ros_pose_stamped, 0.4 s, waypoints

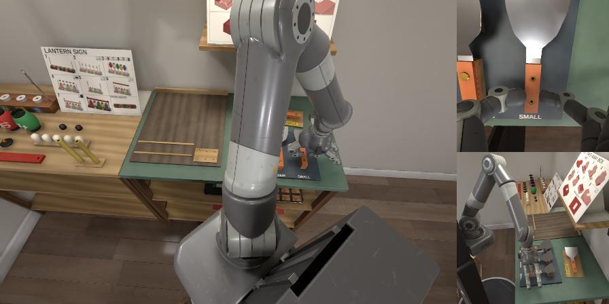R 156 -432 57, 5 -9 -99, -69 -72 2, 17, tips 0 -21 158, 30 124 158, 0 19 160, -30 124 157. Base. Head -40 56. Camera -5 111 771, 43 -36 -83, -64 -77 0
pose: {position: {x: 0.1561, y: -0.4319, z: 0.0572}, orientation: {x: 0.926, y: -0.374, z: 0.041, w: 0.030}}
gripper: {position: 0.0169}
thumb: {thumb_x: 0.0000, thumb_y: -0.0213, thumb_z: 0.1581}
index: {index_x: 0.0303, index_y: 0.1241, index_z: 0.1575}
middle: {middle_x: 0.0000, middle_y: 0.0189, middle_z: 0.1600}
ring: {ring_x: -0.0303, ring_y: 0.1245, ring_z: 0.1570}
base: {forward: 0.0000, left: 0.0000, turn_left: 0.000}
head: {pan: -0.690, tilt: 0.973}

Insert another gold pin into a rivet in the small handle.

pose: {position: {x: 0.2575, y: -0.3338, z: 0.0719}, orientation: {x: 0.926, y: -0.375, z: 0.028, w: 0.021}}
gripper: {position: 0.0128}
thumb: {thumb_x: 0.0000, thumb_y: -0.0191, thumb_z: 0.1573}
index: {index_x: 0.0303, index_y: 0.1245, index_z: 0.1576}
middle: {middle_x: 0.0000, middle_y: 0.0177, middle_z: 0.1598}
ring: {ring_x: -0.0303, ring_y: 0.1249, ring_z: 0.1566}
